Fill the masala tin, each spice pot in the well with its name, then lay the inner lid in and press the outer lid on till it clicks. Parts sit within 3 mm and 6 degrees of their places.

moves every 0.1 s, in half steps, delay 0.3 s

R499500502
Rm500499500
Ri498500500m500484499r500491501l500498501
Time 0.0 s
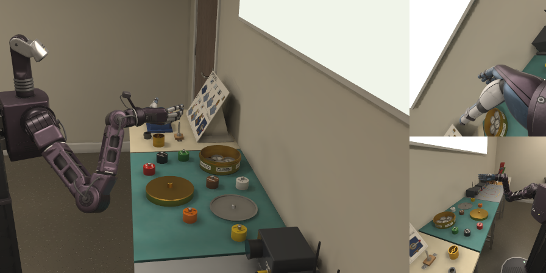C523 R472619604540487591591512461080t513490603i518589604m503589605r489590602l476588586e417681543

R498498503i496500500m500463488r500464495l502480506
Ri496500500m501453468r502446473l505455497
Ri497500500m502465463r502457456l506449473
Rl503468461
Rm501496489l502490471
Rm500499495
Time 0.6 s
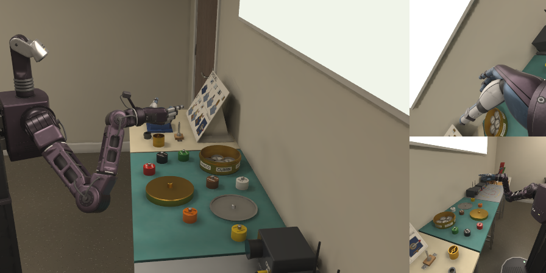C523 R472619604540487591591512461062t513490603i514589604m504540577r491536577l481542582e417681543

Rm500500496r500501496l501500495
R499496502
R499486502e498488499
R499470502r500500499l500500499e498472499
R496456502e498458499
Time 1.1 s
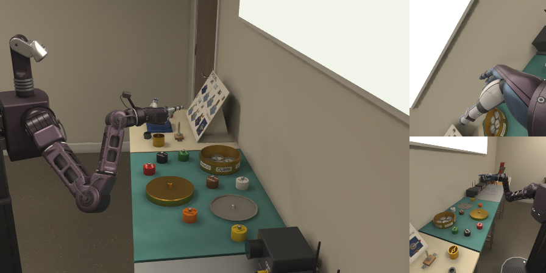C523 R472619604540487591591512461060t513489603i513589604m505536563r491534557l482533551e418681543

R496444502e503448499
R498442503e505444499
R499446502e504448498
R499454502e498456499
R497452501e498454499
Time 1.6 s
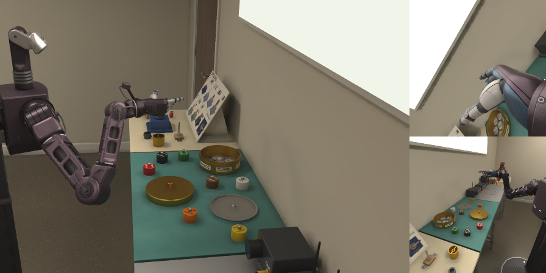C523 R472609604540487591591512461060t513489603i513589604m505536563r491534556l482533550e418670543

R498454503e497458501
R498452503e498454499
R498454503e497456501
R499452502e498454499
R499454502e498456499
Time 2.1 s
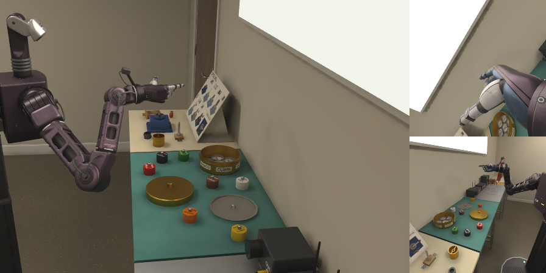C523 R472597604540487591591512461060t513489603i513589604m505536563r491534556l482533550e418659543

R499454502e498456499
R498458503e496460500
R496466502e490468501
R496480502
hold
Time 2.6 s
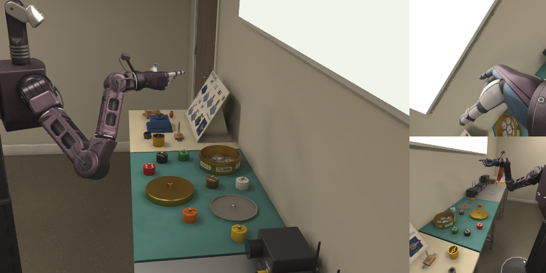C523 R472587604540487591591512461060t513489603i513589604m505536563r491534556l482533550e418648543

hold
hold
hold
hold
B501501502
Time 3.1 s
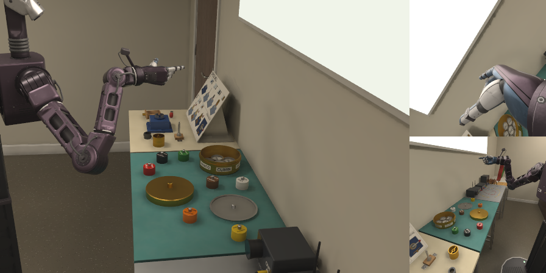C523 R472584604540487591591512461060t513489603i513589604m505536563r491534556l482533550e417646543

B504505512
B510512528
B515520545
B519526558
B522529566
B522528566
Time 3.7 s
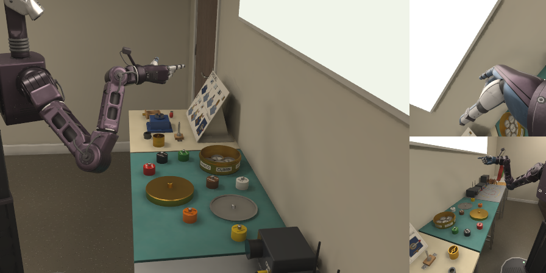C523 R472584614535487593593512466060t513489603i513589604m505536563r491534556l482533550e423645556

B520527561
B516522549
B511515534
B505507517
hold
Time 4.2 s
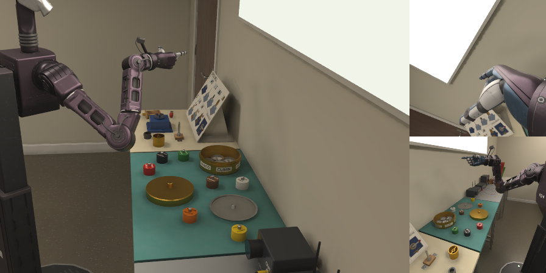C523 R469584667513487598599512488060t513489603i513589604m505536563r491534556l482533550e434646595

hold
hold
hold
hold
hold
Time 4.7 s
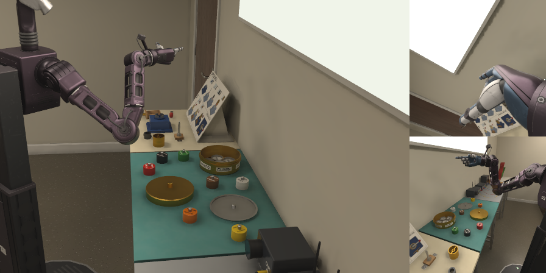C523 R467584675509487599599512493060t513489603i513589604m505536563r491534556l482533550e434646600

hold
hold
hold
hold
R501514487493500500500t500503501i500497501
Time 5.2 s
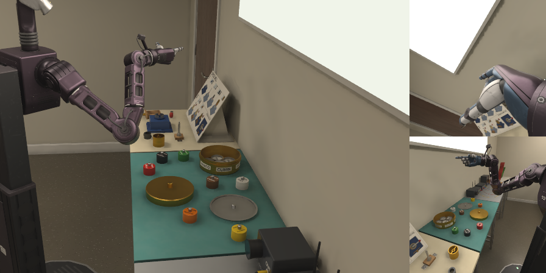C523 R467584676509487599599512493060t513489603i513589604m505536563r491534556l482533550e435645600

R507532469487500502500t500512501i500489501
R514554445480500502500
R517568433474500501500t500512500i500487500
R517576424469502500500t500511500i500488500
R519580422468502502500t500513500i500487500
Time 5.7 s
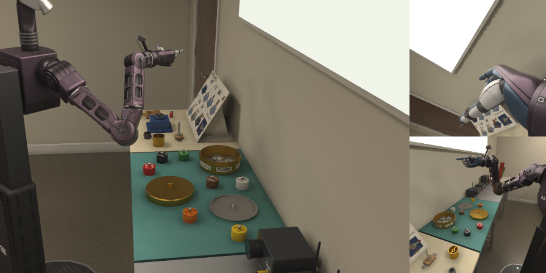C523 R468588672509493599599512492049t513497605i513581605m505536563r491534556l482533550e431648595

R521584422468502502500t500513500i500488500e435512433
R521584422467500501500t500511500i500489500e437504434
R522584420466500503500t500508500i500495500e441504446
R522584420466500503500t500502500i500496500e450508463
R521584422468502502500t500503500e450498459
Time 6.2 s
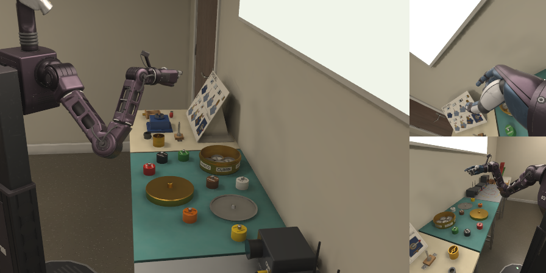C523 R473608653510517598599511488022t513515605i513562605m505536563r491534556l482533550e416653581

R521586422467502501500t501508498i501491498m500500499r500500499l500500499e450486451
R521584422466502503500t500502500i500499500m500501500r500500499l500501500e456484457
R521584422466500503500t501509498i501491498m500500499l500500499
R523584423467500504500t499498501i499503501m500500501r500500501l500500501
R523586423468502502500
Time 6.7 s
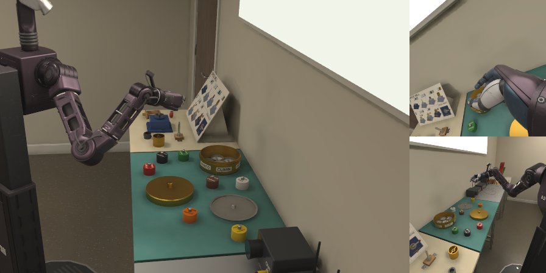C523 R478630633510543590598509485008t513524604i514554604m505536562r491534555l482533550e404652571

R523586423467502501500
R523584423467502501500
R523584423466502503500t500499500m500500499l501500499
R522584425466502503500
R522586425466502503500
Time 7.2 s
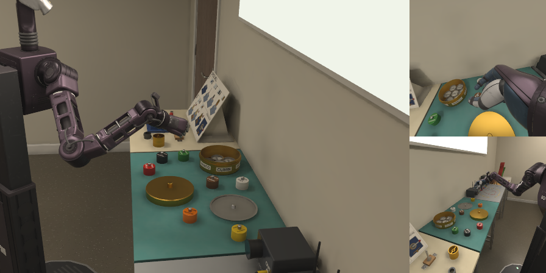C523 R484651613509565575598507482010t513523605i513556605m505536563r491534556l482533551e398651567

R522586425467502501500
R521582426468502502500
R522580429468500502500
R519572437471500501500
R517564445474502501500
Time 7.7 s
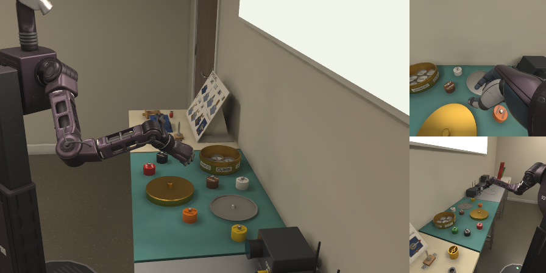C523 R489673593508583555598504480011t512522605i513556605m505537562r492534556l482533550e397650566

R513556454478502501500
R512548461481502500500
R510540468486500501500
R505532475488500500500
R505522484
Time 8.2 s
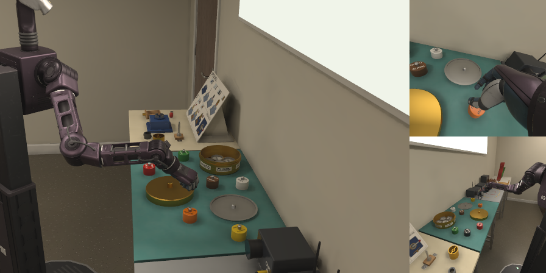C523 R494689578507593536598501479011t512522605i513556605m505537562r492534556l482533550e401649567

R503514490496502500500
hold
R500502500
hold
hold
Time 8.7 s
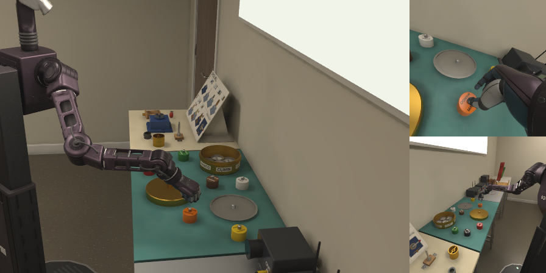C523 R495696572506595530598500479011t512522605i513556605m505537562r492534556l482533550e402649568

R498498503
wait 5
R499498506
hold
hold
hold
R497512501
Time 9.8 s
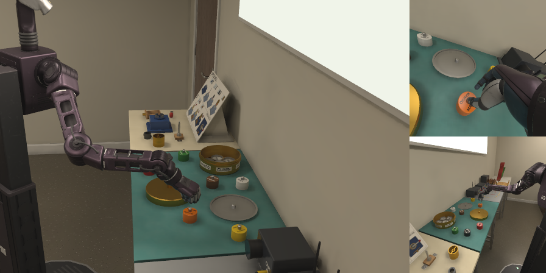C523 R495696573507595530598500479011t512522605i513556605m505537562r492534556l482533550e402649568

R496526500
R495534501
R496536502
R497530505
R499522506
R500512504
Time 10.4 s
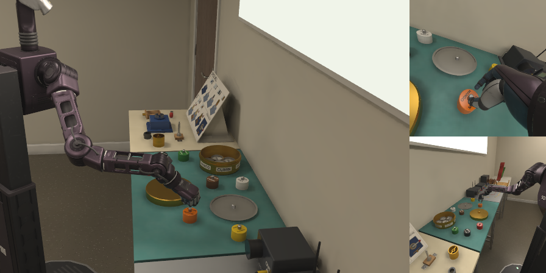C523 R495701572507595530598500479011t512522605i513556605m505537562r492534556l482533550e402651570

hold
hold
hold
Rt500506500i500495500
hold
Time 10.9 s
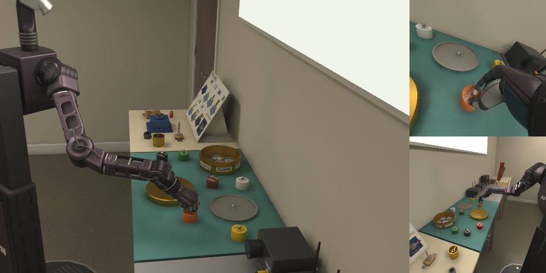C523 R495705573507595530598500479011t512522605i513556605m505537562r492534556l482533550e403652571

Rt500506500i500495500
Rt500505500i501494500
Rt500505500i501494500
Rt500503499i500496499r500500499
Rt501505498i501495498m500500498r500500498l500500498
Rm500500497r500500497
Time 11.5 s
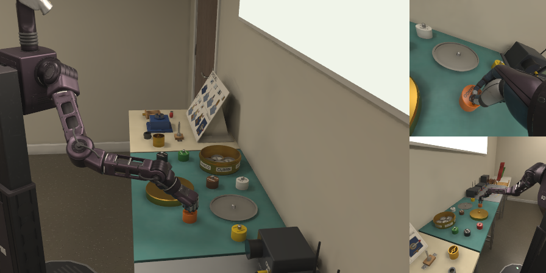C523 R495705573507595530598500479002t513528605i513550606m505536562r492534556l482533550e403652571

Rl500500498
Rm500500497r500500498l500500498
R498488503
R498468503e499484486
R499442506m500500499r500501499l500501499
R502418513
R502416527
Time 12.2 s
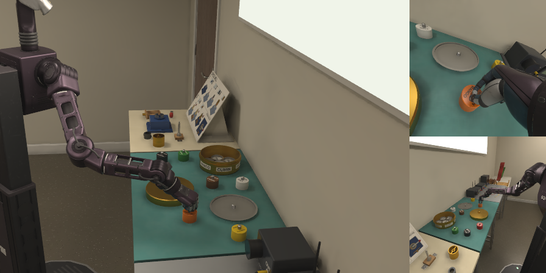C523 R495704573507595530598500479002t513529605i514550606m505537558r492533552l482533547e402652570

R507432544
R507458544
R504480528
hold
hold
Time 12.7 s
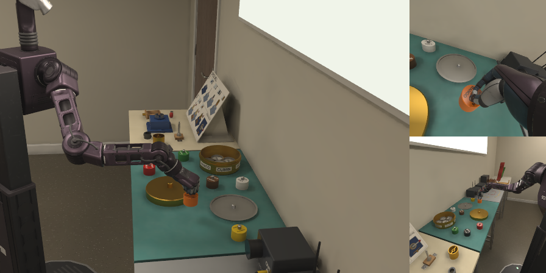C523 R495687578507595529598500479002t513529605i514550606m505537557r492534551l482534546e402647566

hold
R503494525500502500500
R507490551500504500500
R513486583500506500500
R516486601500510500500
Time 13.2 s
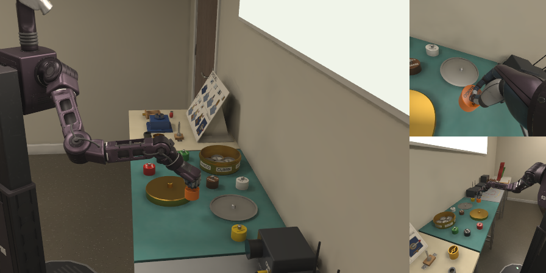C523 R496686580507595530598500478002t513529605i514550606m505537557r492534551l482534546e403647566

R520488615500512500500
R521492620497512501500
R521494625497510501500e557506548
R519496623498510499500e558504556
R519498623500512500500
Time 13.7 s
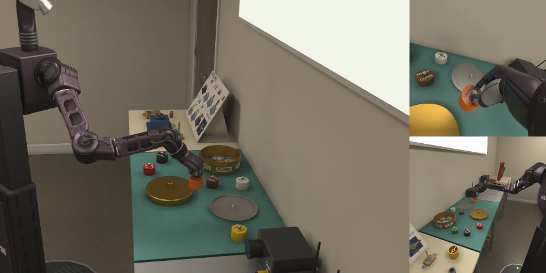C523 R500684601509595529596500471002t513529605i514550606m505537557r492534551l482534546e411649574

R519500623500512500500
R520500622500512500500
R519498621500512500500
R520496619500512500500
R517498615498510499500
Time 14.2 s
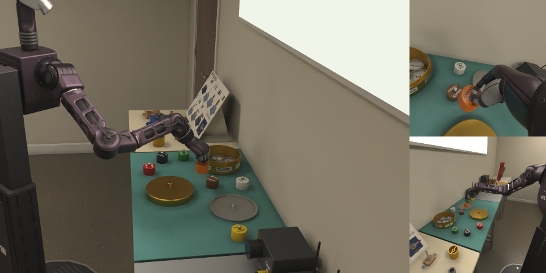C523 R505684631511596526593500462002t513529605i514550606m505537557r492534551l482534546e425652591

R516498605498510499500
R513500594500508500500
R511504579500508500500
R508508568
R506510552499504497500
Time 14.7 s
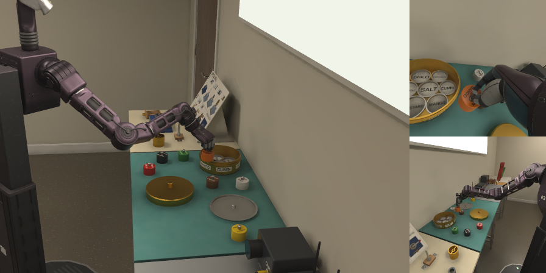C523 R511684658513596524588500453002t513529605i514550606m505537557r492534551l482534546e433654616

R504512540501504498500
R501510526
R500508516
hold
R496502502
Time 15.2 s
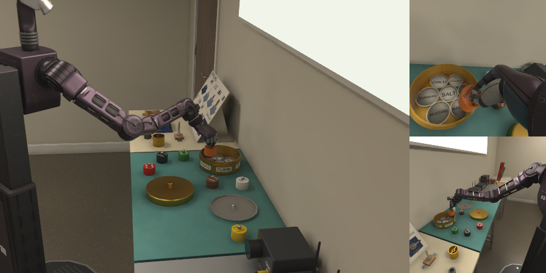C523 R513686672514596524586500450002t513529605i514550606m505537557r492534551l482534546e434653630

hold
R497498501498500499500
hold
hold
hold
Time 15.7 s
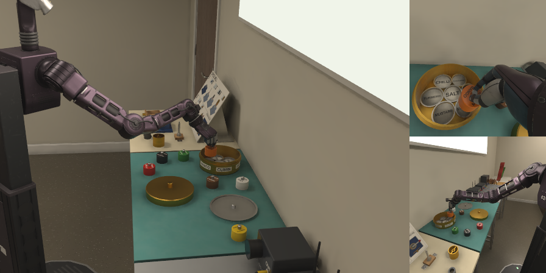C523 R513688673514596524586500449002t513529605i514550606m505537557r492534551l482534546e434653631

hold
hold
R495496497
hold
Rt502505498r500501499
hold
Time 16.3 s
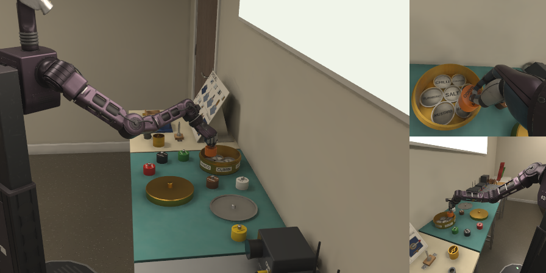C523 R513687673515596523586499449002t513529605i514550606m505537557r492534551l482534546e434653631

hold
hold
R499516497
R499536495
R499554495
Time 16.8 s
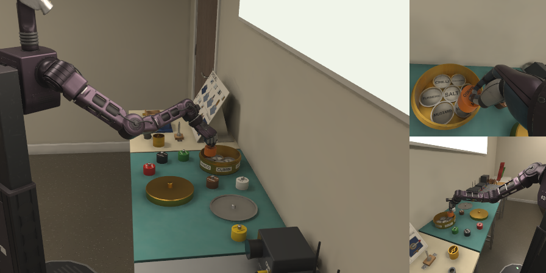C523 R513687673515596523586499449002t514529604i514550606m505537557r492535551l482534546e434653630

R498556496
R498552499
R497542501t500504499i500495498
R497532501
R497522501
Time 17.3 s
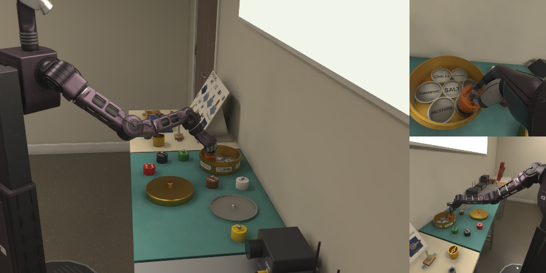C523 R514699672514596523586499449002t514529604i514550606m505537557r492535551l482534546e432655632

R496512500
R496508502
hold
hold
hold
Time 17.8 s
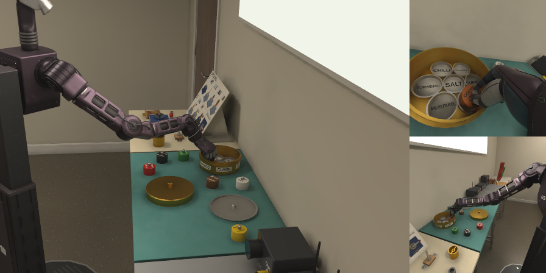C523 R513704672515596523586499449002t514528604i513550605m505537557r492535551l482534546e431656633

Rt500502500i500498500
Rt499500500i500499500
Rt500498500i500502500
Rt500496500i500504500
Rt500496500i499505500
Rm500500501r500500501l500500501
Rt500498500i500503500m500500502
hold
Rm500500502r500500501l500500501
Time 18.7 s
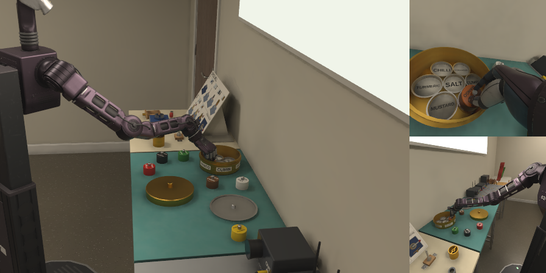C523 R513704672515596523586499449009t514524605i513554605m505537557r492535551l482534546e431656633

Rm500500502r500500502l500500501
R498486499
R498464499r500499501
R497442489501502498500t499499500m500500501r500499501l500500501e510494471
R497428470504504498500
R495436439505508496500m500500501r500500501
R496460409509510493500m500500501r500500501l501499502
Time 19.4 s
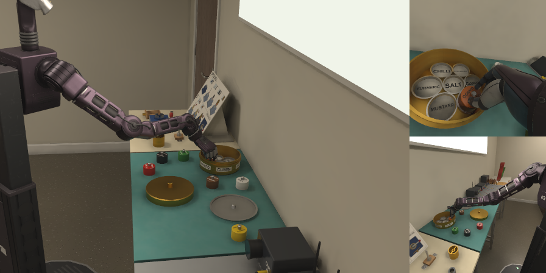C523 R514700672515596523586499449011t513523605i513556605m505537561r492535553l481534548e432655631

R497482389510512492500r500500501
R497490381510512492500
R495490380510514492500
R496492383510514492500
R496492383508514491500e471490413
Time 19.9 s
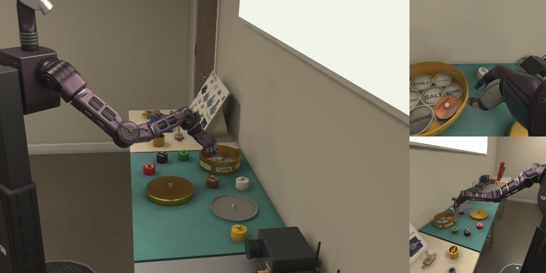C523 R513690653522594527582498443012t513522604i513556605m505536562r492534555l482533550e429657611

R496492383507512492500
R497492381508512491500
R497494384510512492500
R496494386510514492500
R496492383508514491500
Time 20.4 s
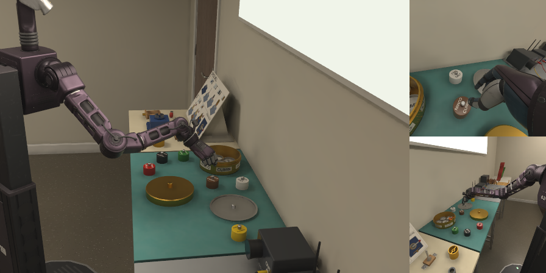C523 R513688624531590531575497434012t513522604i513556605m505536562r492534555l482533550e421655590

R496492383508514491500
R497494384507514492500
R497494384507514492500e476484462
R497494384508514491500
R497492384508514491500
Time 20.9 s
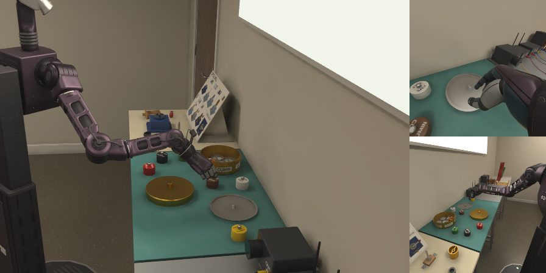C523 R513686596541584535568498426012t513522604i513556605m505536562r492534555l482533550e412653578

R496492386508514491500
R496492390508512491500
R498494398507512492500
R499494413506510494500
R499496432505508496500
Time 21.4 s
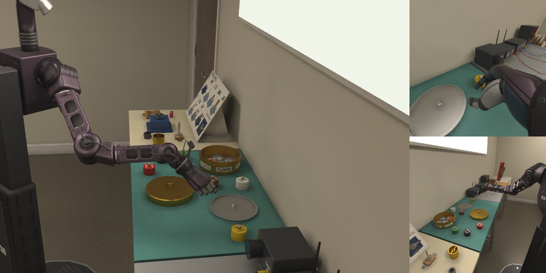C523 R512685567550579536559499419012t513522604i513556605m505536562r492534555l482533550e408649571

R498496457503506495500
R498498480
hold
hold
hold
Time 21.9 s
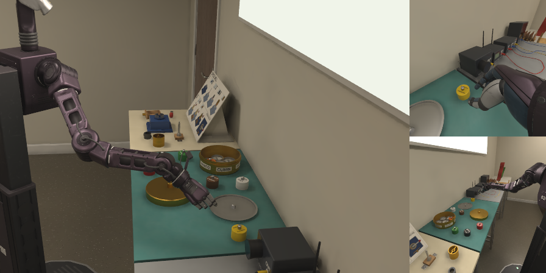C523 R512684550556574536554500416012t513522604i513556605m505536562r492534555l482533550e409645569

hold
R498498503
B502497500
B508487501
B516474503
B522464504
B524461504
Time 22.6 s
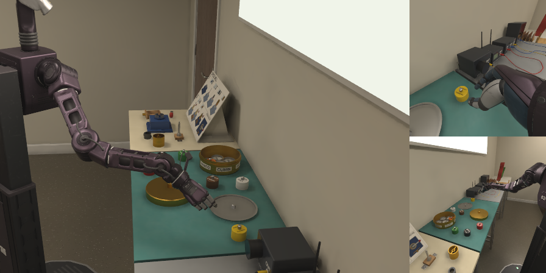C523 R513683549557574536553500415012t513522604i513556605m505536562r492534555l482533550e411645568

B522466504
B515476503
hold
hold
hold
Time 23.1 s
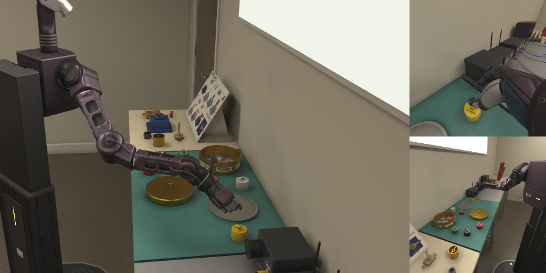C523 R537685548556575537554501416012t513522604i513556605m505536562r492534555l482533550e432646567

hold
hold
hold
hold
hold
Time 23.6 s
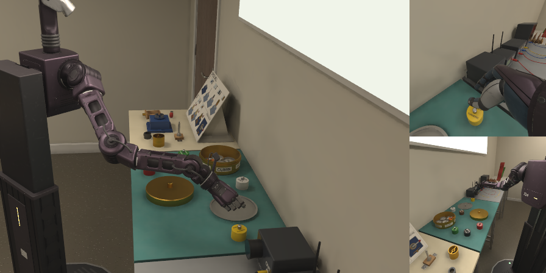C523 R536683549556574536554500416012t513522604i513556605m505536562r492534555l482533550e432645567

hold
hold
hold
R493518503502512497500
R488536504503522495500
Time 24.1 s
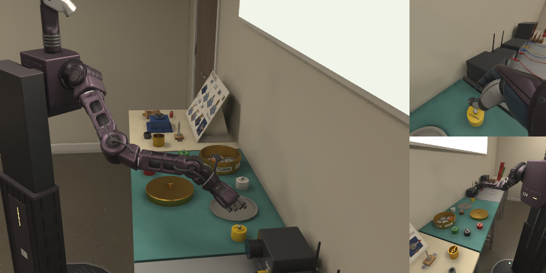C523 R536683549556574536554500416012t513522604i513556605m505536562r492534555l482533550e432645566

R484548507502530492500
R487548506502530492500
R489544507502526492500
R491536507503518495500
R492526505502510497500
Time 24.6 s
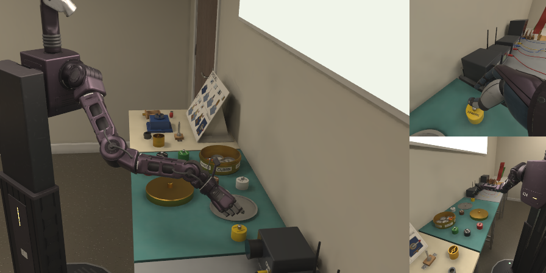C523 R535690548564572529542500409012t513522604i513556605m505536562r492534555l482533550e430655573

R493518503
R496508502
hold
hold
hold
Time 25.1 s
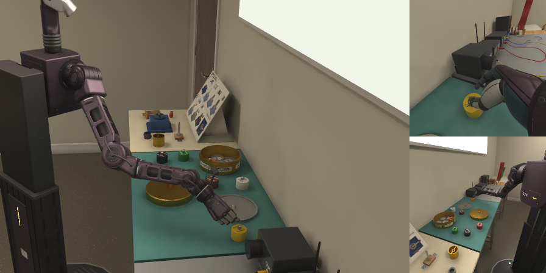C523 R533697549569569523532500405012t513522604i513556605m505536562r492534555l482533550e430660579

hold
hold
hold
R500498504
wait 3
R507516504498502499500
R514534504497502501500
R516540505
R513532505
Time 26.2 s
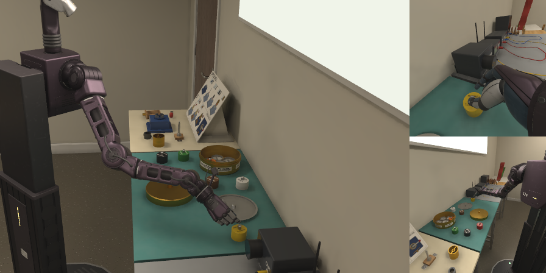C523 R533698549569569523532500405012t513522604i513556605m505536562r492534555l482533550e431660580

R504518505
hold
hold
hold
hold
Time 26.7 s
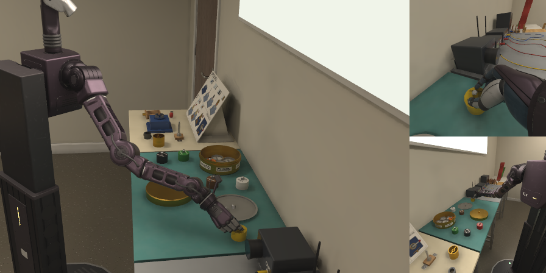C523 R536706550569569522531499405012t513522604i513556605m505536562r492534555l482533550e436659584

Rt500505500i500495500
hold
Rt500505500i500494500
Rt500505500i500494500
Rt500504500i501494500
Rt500501499i500497499
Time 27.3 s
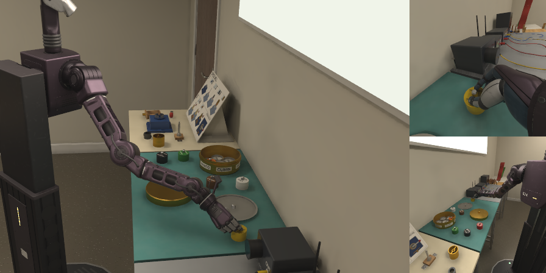C523 R536705550569569522531499405006t513526605i513552606m505536562r492534555l482533550e436659584

Rt500505498i501494497m500500499r500500499l500500499
Rm500500498r500500498l500500498
Rt501507499i501494499m500500497
Rr500500498l500500498
R499486502m500500497r500500498l500500498
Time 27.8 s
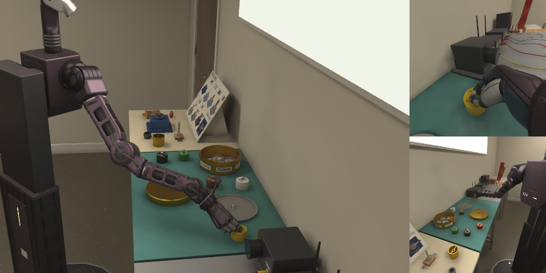C523 R536705550569569522531499405003t513527604i513549605m505537562r492534555l482533550e436659584

R499468502
R499442506
R498418515i501494498r500501499l500501499e479496473
R495414527
R495430544
